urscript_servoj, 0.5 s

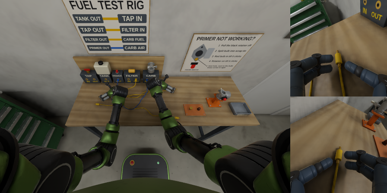R joints -19 21 84 -41 -77 149, 637 -220 876, 5 -85 -52, -87 -30 39, 22, tips 0 -20 130, 12 19 131, -12 19 131. L joints -9 7 103 -36 -76 139, 564 324 877, 2 85 -52, 88 -27 -40, 22, tips 0 21 129, 12 -19 131, -12 -19 130. Torso joints 565. Base. Head 0 56. Camera 105 1 1558, 56 0 -83, 0 -100 0
servoj([-0.3395, 0.3654, 1.4674, -0.7113, -1.3374, 2.5999]) # right
rq_move(210) # right
set_thumb([0.000, -0.020, 0.130]) # right
set_index([0.012, 0.019, 0.131]) # right
set_middle([-0.012, 0.019, 0.131]) # right
servoj([-0.1637, 0.1281, 1.7994, -0.6255, -1.3289, 2.4292]) # left
rq_move(210) # left
set_thumb([0.000, 0.021, 0.129]) # left
set_index([0.012, -0.019, 0.131]) # left
set_middle([-0.012, -0.019, 0.130]) # left
set_torso([0.565])
set_base([0.000, 0.000, 0.0000])
set_head([0.0016, 0.9784])

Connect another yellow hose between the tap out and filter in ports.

servoj([-0.3319, 0.3615, 1.4494, -0.7118, -1.3161, 2.6086]) # right
rq_move(212) # right
set_thumb([0.000, -0.019, 0.129]) # right
set_index([0.012, 0.017, 0.131]) # right
set_middle([-0.012, 0.017, 0.131]) # right
servoj([-0.1518, 0.1224, 1.7830, -0.6209, -1.3032, 2.4311]) # left
rq_move(214) # left
set_thumb([0.000, 0.018, 0.130]) # left
set_index([0.012, -0.017, 0.131]) # left
set_middle([-0.012, -0.017, 0.130]) # left
set_base([0.000, 0.000, 0.0002])
